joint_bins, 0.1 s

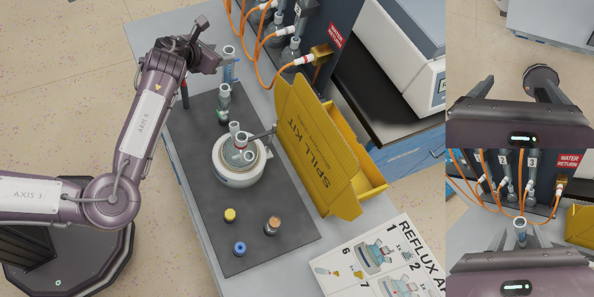R joints 67 31 -69 85 -36 -40 -88, 716 -59 227, 78 22 -58, 27 -96 0, 56. L joints -24 130 22 113 -67 29 135, 436 342 273, 0 0 -100, 0 -100 0, 110. Torso joints 721. Camera 390 -617 938, 24 39 -89, 87 -50 1

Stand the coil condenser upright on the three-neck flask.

129 123 126 118 133 132 124 129 128 128 128 128 128 128 128 255 128
